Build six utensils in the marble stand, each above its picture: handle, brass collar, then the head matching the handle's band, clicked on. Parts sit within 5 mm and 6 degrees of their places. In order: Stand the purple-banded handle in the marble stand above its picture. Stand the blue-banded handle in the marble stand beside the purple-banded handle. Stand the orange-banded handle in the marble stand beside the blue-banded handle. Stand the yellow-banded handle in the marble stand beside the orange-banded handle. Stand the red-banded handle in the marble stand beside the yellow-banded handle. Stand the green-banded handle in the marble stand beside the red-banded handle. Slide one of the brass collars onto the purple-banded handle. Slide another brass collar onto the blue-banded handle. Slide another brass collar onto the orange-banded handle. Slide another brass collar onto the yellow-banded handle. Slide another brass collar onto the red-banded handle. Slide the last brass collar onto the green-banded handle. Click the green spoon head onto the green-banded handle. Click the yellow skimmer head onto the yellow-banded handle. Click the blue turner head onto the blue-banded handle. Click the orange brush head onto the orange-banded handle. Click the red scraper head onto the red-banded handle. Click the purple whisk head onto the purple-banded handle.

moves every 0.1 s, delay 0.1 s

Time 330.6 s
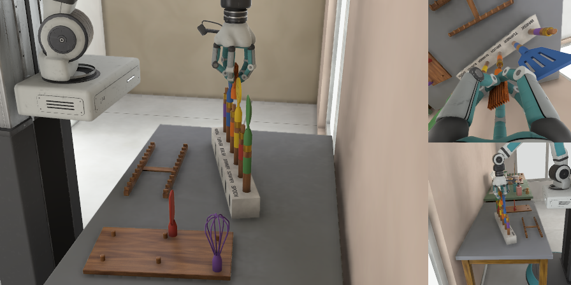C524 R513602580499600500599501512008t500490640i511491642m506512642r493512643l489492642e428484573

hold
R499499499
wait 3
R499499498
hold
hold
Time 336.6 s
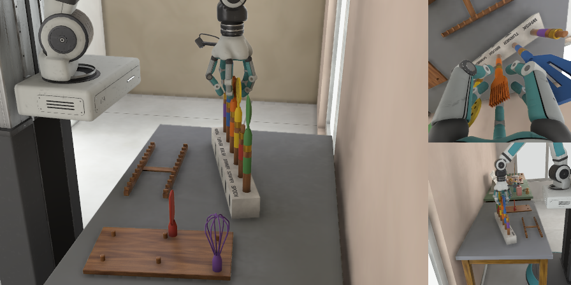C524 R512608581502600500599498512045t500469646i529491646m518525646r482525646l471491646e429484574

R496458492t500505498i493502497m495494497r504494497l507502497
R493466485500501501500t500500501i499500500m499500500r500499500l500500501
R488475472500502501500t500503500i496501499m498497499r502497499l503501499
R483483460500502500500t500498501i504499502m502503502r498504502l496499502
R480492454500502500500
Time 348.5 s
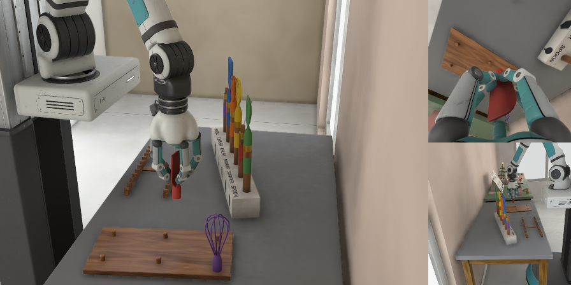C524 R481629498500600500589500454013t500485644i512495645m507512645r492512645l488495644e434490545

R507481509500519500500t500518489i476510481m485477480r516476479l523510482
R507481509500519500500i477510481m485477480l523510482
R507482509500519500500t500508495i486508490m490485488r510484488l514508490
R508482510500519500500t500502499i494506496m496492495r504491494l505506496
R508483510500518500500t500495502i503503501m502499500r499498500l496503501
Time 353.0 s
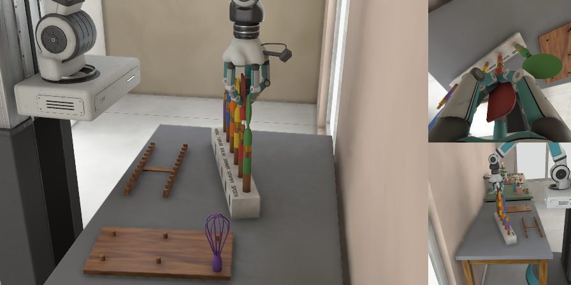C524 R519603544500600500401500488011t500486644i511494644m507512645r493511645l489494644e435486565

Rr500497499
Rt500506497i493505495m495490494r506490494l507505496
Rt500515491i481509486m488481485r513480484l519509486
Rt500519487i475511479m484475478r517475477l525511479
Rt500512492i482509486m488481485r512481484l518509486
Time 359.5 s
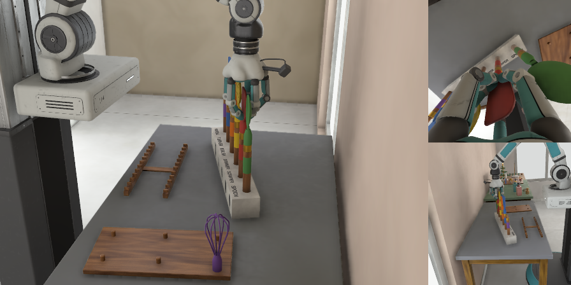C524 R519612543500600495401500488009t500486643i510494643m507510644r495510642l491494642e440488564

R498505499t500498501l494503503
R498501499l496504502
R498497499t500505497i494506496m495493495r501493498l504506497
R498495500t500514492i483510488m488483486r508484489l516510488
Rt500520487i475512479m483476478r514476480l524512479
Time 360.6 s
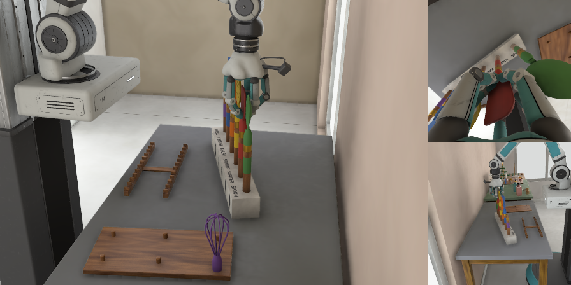C524 R518611543500600496401499488010t500487643i511494644m508511645r495510644l488494644e439487564

Rt500505497i493506495m495491494r504490495l508506495
Rt500515491i481509485m487481484r511481485l520509485
Rt500519488i474511479m483475478r516475478l526511479
Rt500511493i482509486m488482485r511481485l518510486
Rt500503498i490507493m493489492r506489492l509507493
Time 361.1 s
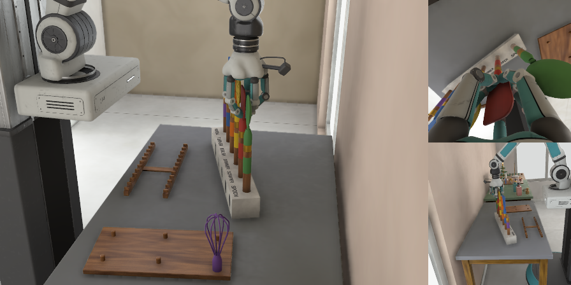C524 R518611543500600496401499488005t500490641i510495643m507510643r494509643l490494643e439487565

Rt500497501i499504499m499497498r501496498l501504499
Rt500494503i504503502m502500501r498500501l496503502
hold
hold
Rt500501500i499504499m498496498r501495498l501504499
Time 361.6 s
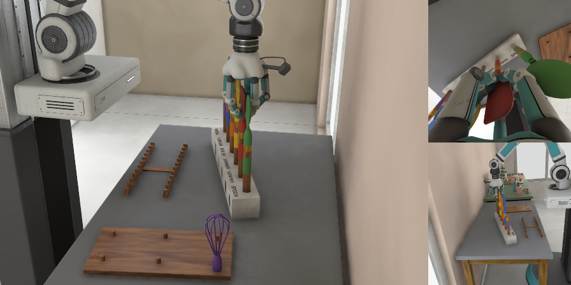C524 R518611543500600496401499488012t500485644i512494645m508512645r493512645l487494645e439487565

Rt500511494i486507490m491486489r509485489l514507490
Rt500519488i476510481m485477480r515476480l524511481
hold
Rt500507495i486508490m491485489r509485489l514508490
Rt500501499i495505496m496493495r504492495l505505496
Rt500494503i504503502m501500501r498499501l496503502
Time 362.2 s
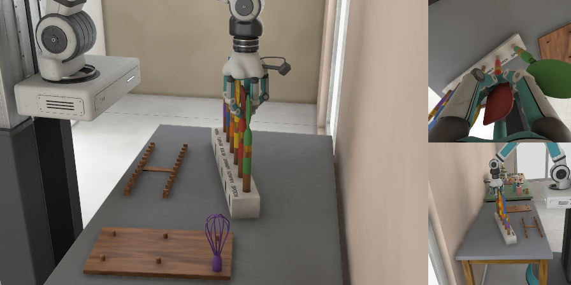C524 R518611543500600496401499488006t500490642i510495643m507510644r495510644l490495643e439487565

Rm502500501l496503502
Rm501499500
Rt500500501i500503499m500497498r500496498l500503499
Rt500510494i487507491m492486490r508486489l512507491
Rt500518488i477510482m485478481r515477480l523510482
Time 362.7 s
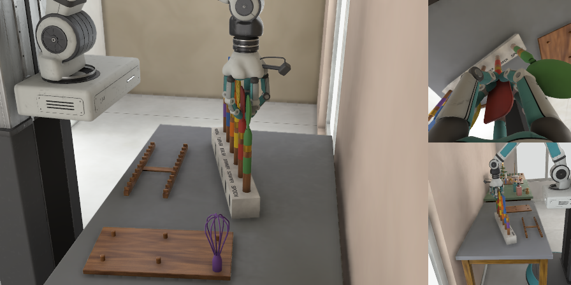C524 R518611543500600496401499488013t500484645i512495645m508512645r493512646l487494645e439487565

Rt500518488i476510481m484477480r515476479l524511481
Rt500509494i485508489m490484488r510483487l515508489
Rt500502499i493506496m495491495r505491494l506506496
Rt500496502i502503501m501499500r500498500l498503501
Rt500495502i504503501m502500500r498499500l496503502
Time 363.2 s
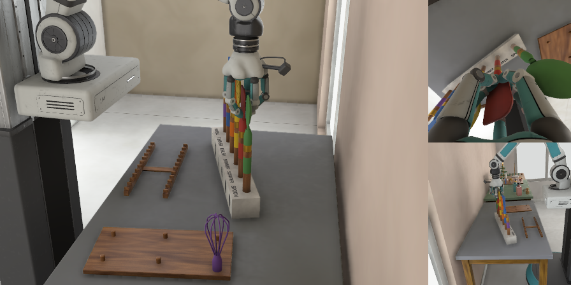C524 R518611543500600496401499488007t500489643i510495643m506510644r494510644l490494643e439487565

Rt500497501
Rr499498499
Rt500506497i493505495m495490494r505490494l507505495
Rt500515491i481509486m488481485r512480484l518509486
Rt500519487i475511479m484476478r517475477l525511479
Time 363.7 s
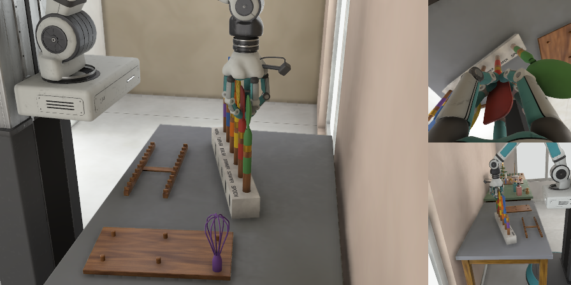C524 R518611543500600496401499488010t500487643i511495643m507511644r493511645l489495644e439487565

Rt500512492i481509486m488481485r513480484l518509486
Rt500504497i490507493m493488492r507487491l510507493
Rt500498501i498504499m498495498r502495497l501504499
Rt500495503i504503502m502500501r498499500l495503502
Rt500496502
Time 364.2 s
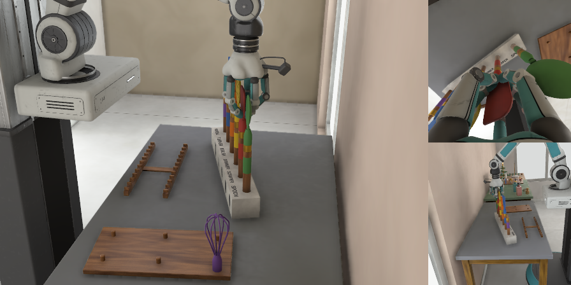C524 R518611543500600496401499488009t500487643i511495644m507511644r493511645l489494643e439487565

Rl497503501
R499498500t500504498i495505497m497493496r504492496l505505497
R499496500t500513492i484508488m489483487r511482486l516508488
R499495499t500519487i475511479m484475478r517475477l525511479
R499497499t500514491i480509484m487479483r514479482l520509484
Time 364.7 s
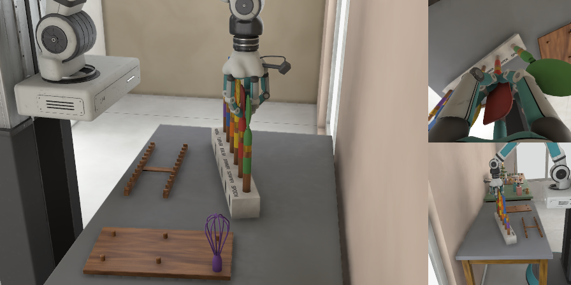C524 R518610543500600496401499488007t500489642i510495643m506510644r494510644l490495643e439487565

Rt500506497i488507492m492487491r509486490l511507493
Rt500499500i497505498m498494497r503493496l503505498
Rt500495502i504503502m502500500r499499500l495503502
Rm502500500r499499500
Ri503503501
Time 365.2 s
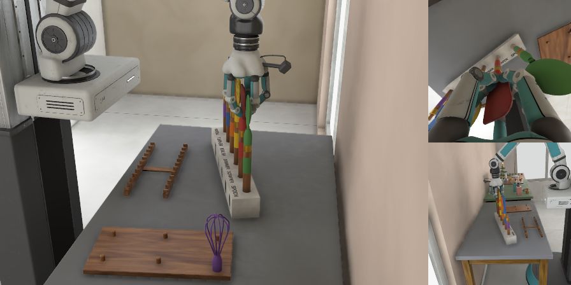C524 R518610543500600496401499488012t500486643i511495644m507512645r493512645l488494644e438487565

Rt500500501i501503500m500497499r501496499l500503500
Rt500509495i488507492m492486491r508485490l512506492
Rt500517489i478510482m485477481r515477480l523510483
Rt500517489i476510480m484476479r516476478l524510481
Rt500509494i485508488m490484487r511483486l515508489
Rt500502499i493506495m495491494r505490493l506506496
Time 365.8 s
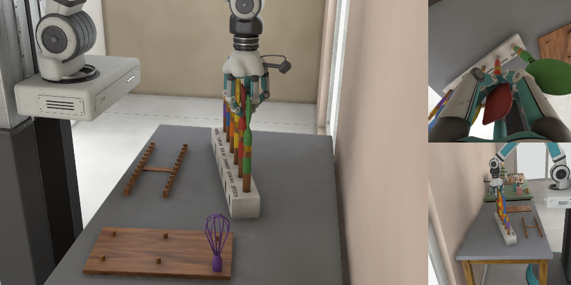C524 R518610543500600496401499488006t500490642i510495643m506510644r494510644l490495643e438487565

Rt500496502i502503501m501498500r500498499l497503501
Rt500495503i504503502m502500501r498499500l495503502
hold
Rt500498501m501498499r500497499
Rt500505497i494505495m496491494r505491494l506505496
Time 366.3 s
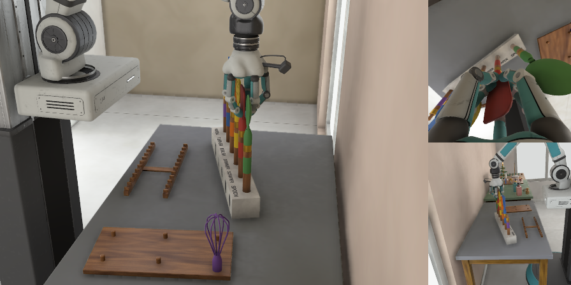C524 R518610543500600496401499488013t500485645i512495645m507512645r493512645l487495644e438487565

Rt500514492i482508487m489482486r512481486l518508488
Rt500520487i475511479m484475478r517475477l525511479
Rt500515490i479510483m486478482r515478481l521510483
Rt500507495i487508490m491485489r509485488l513508490
Rt500501499i495505497m496492496r504492495l504505497
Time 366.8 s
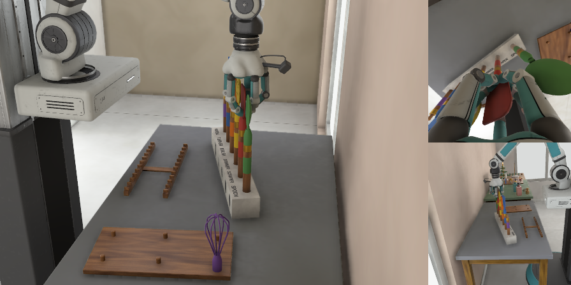C524 R518610543500600496401499488006t500490642i510495643m506510644r494510644l490495643e438487565

Rt500495502i504503502m502500500r498499500l495502502
Rt500495502i504503502m502500500
hold
Rt500502499i499504498m498495497r502494497l502504498
Rt500511494i486507490m490484489r510484489l514508490
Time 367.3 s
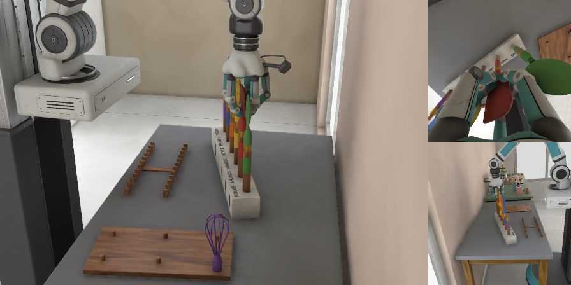C524 R518610543500600496401499488014t500484644i512495645m508512645r493512645l487494644e438487565

Rt500519488i476510481m484476480r516475479l524511481
Rt500516490i478510482m486478481r515477480l522510483
Rt500508495i487508490m491485489r509485488l513508491
Rt500501499i495506497m496493496r504492495l505505497
Rt500495502i504503502m502500501r498499500l496503502
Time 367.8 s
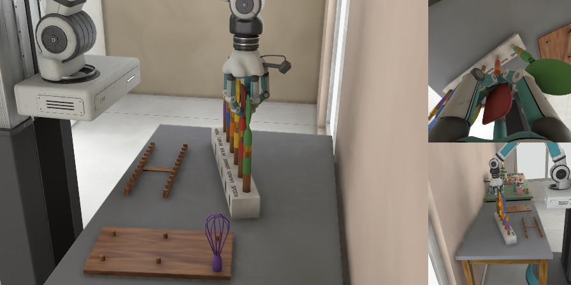C524 R518610543500600496401499488006t500490642i510495643m506510644r494510644l490495643e438487565

Rt500495502i505503502l496503502
Ri504503501
Rt500499500i501503499m500497498r501496498l499503499
Rt500510495i488507491m492486490r508486490l511507492
Rt500518489i477510482m486478481r515477480l522510482
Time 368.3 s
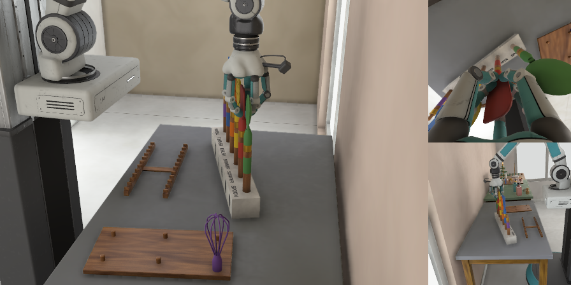C524 R518610543500600496401499488013t500484644i512495644m507512645r493512645l488495644e438487565

Rt500518488i475511480m485476479r516475478l524511481
Rt500511493i483509487m489482486r512481485l517509487
Rt500504498i491507494m494489493r507488492l508507494
R499500499t500498501i500504500m499496499r501495498l500504500
R499503500t500495502i505503502m502500501r498499500l495503502
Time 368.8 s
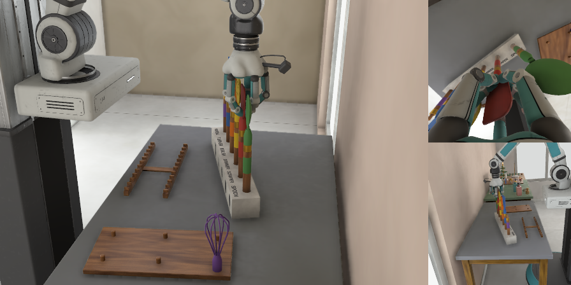C524 R518610543500600496401499488007t500489643i510495643m506510644r494510644l490495643e438487565

R499504500
Ri503503501
Rt500505498i493505496m496491494r505490494l506505496
Rt500514492i481509487m488481485r512480485l518509487
Rt500519488i475511480m484476478r516475478l525511480
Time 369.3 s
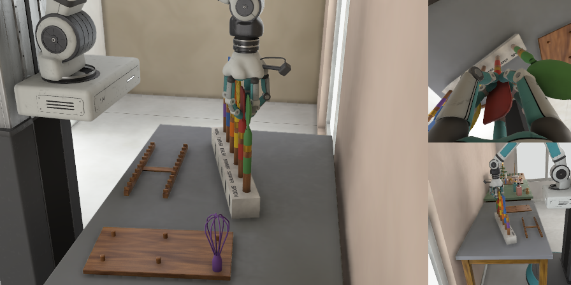C524 R518611543500600496401499488010t500487643i511495644m507511644r493511645l489495643e439487564

Rt500512493i482509486m488482485r512481485l518509487
Rt500504497i491506493m494489492r507488492l509507494
Rt500500499i496505496m497493495r504492495l504505497
Rt500496500i502504499m501497498r500497497l498503499
Rt500487502i513500502m507506501r493506500l487500502
Rt500482503i520498504m511512502r488513502l480498504
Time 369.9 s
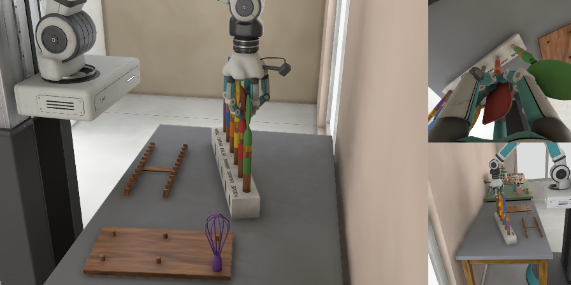C524 R518611543500600496401499488010t500487643i511495643m507511644r494511644l489494643e439487564

Rt500485503i519497504m511513503r488513503l481497504
hold
Rt500498501i504498501m503504501r497504501l496498501
Ri500499500r500501500l500499500
hold
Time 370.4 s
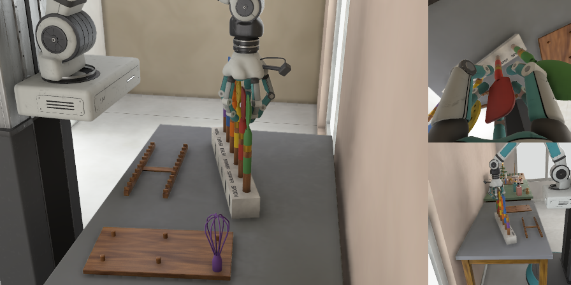C524 R518611543500600496401499488046t500469646i531492647m518524647r481524647l469492647e439487564

Rl501500500
Rt500501500i499500499m499500500l501500500
R499498499t500498500i501499499m501502500r499502500l499499500
R500488499t500495500i505497500m503505500r497505500l495498500
R501476500t500491500i508496500m505507500r495507500l492497500
R500463500t500491500i509497500m506508500r494508500l491497500
R500456499m504506500
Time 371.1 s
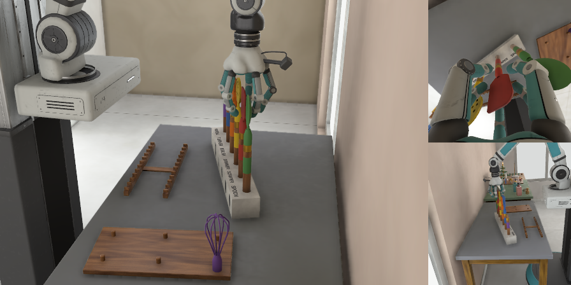C524 R519606543500600496401499488055t500464646i534489647m521529647r479529647l466489647e437486565

R498459495t500497500
R496469488500498500500
R493479473501493501500
R490485459501488501500
R488493451500486500500
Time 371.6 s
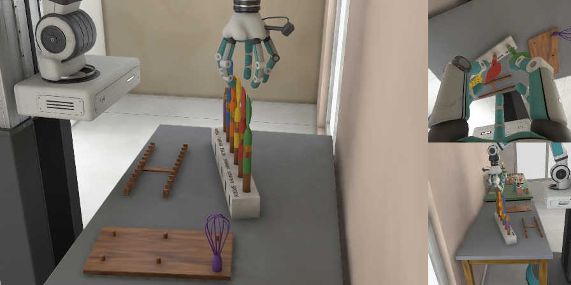C524 R518587537500600496401499483069t500458646i540487647m525534647r475534647l460487647e428484566

R488500449500486500500
R488508450501486500500
R488513451500486500500
R488516452500486500500
R488520454500485501500
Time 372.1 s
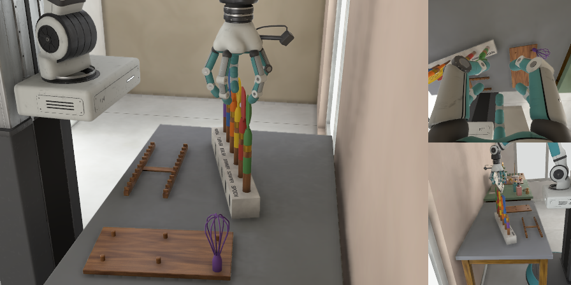C524 R512589510501600498410500457069t500458646i540487647m525534647r475534647l460487647e431486558

R488524455500485501500
R489526457500486500500
R490528459500486500500
R490531461500486500500
R490533462500486500500
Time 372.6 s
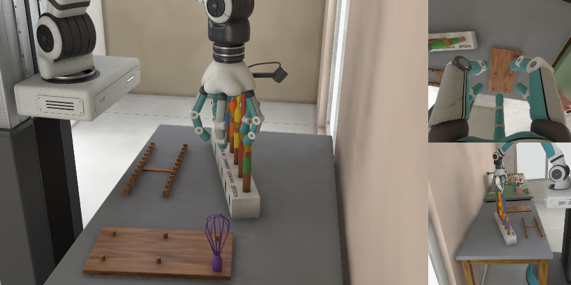C524 R507603485500600499425499434069t500458646i540487647m525534647r475534647l460487647e440492545

R490533464500486500500
R492532468500486499500
R493530474499488499500
R495523482499492500500
R497516490500495500500
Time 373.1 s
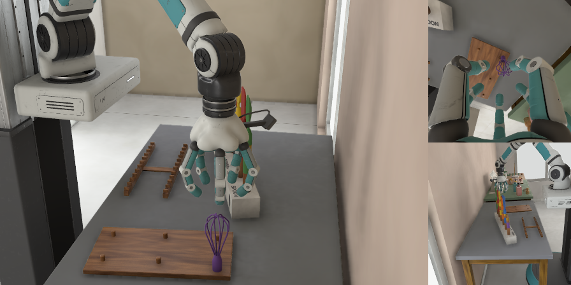C524 R503621466500600500444500417069t500458646i540487647m525534647r475534647l460487647e446502529

R498507496
R499501500499499500500
hold
R499499501
hold
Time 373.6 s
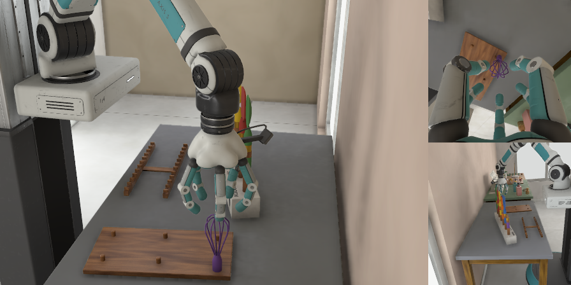C524 R502626463500600500449500414069t500458646i540487647m525534647r475534647l460487647e448505527

hold
R500499501
R500499502
hold
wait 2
R499508500
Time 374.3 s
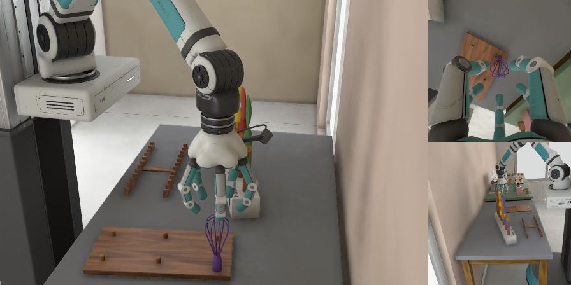C524 R502626463500600500449500414069t500458646i540487647m525534647r475534647l460487647e448505527

R499519501
R499525501
R499525501
R499525501
R499525500
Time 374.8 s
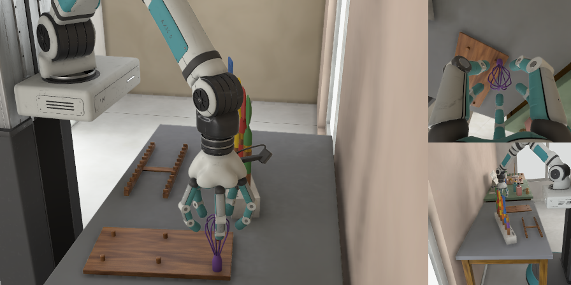C524 R502637464500600500449500414069t500458646i540487647m525534647r475534647l460487647e450509523

R499525501
R500525501
R500521501
R499516501
R499508500
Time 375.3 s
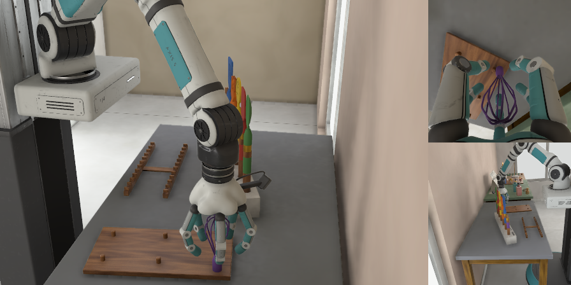C524 R503651464500600500449500414069t500458646i540487647m525534647r475534647l460487647e454516519

hold
hold
hold
R499499501t500503500i497501500m498497500r502497500l504501500
Rt500507500i493502500m496494500r504494500l508502500
Rt500509500i491503500m494492500r506492500l510503500
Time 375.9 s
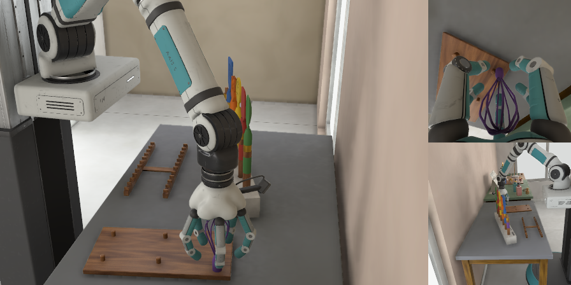C524 R502652463500600500449500414065t500460646i539488647m524533647r476533647l462488647e455517518

Rt500510500i489503500m493491500r507491500l511503500
Rt500511500i489503500m493490500r507491500l511503500
Rt500511500i489503500m493490500r507491500l511504500
Rt500511500i489504500m493490500r507490500l511504500
Rt500511500i489504499m493490499r507490499l509503499
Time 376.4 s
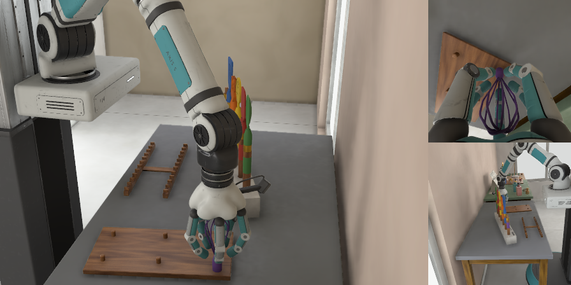C524 R502652463500600500449500414032t500476647i524492647m514520647r485520647l477493647e455517518

Rt500505500i494502499m496495499r504495499l507502499
Rt500505500i495502500m497496500r503495500l505501500
Rt500507496i491503495m494491494r506491494l510503494
Rt500514491i482506488m488483487r512483487l519506487
Rt500516490i480506486m486481484r513482485l521507485
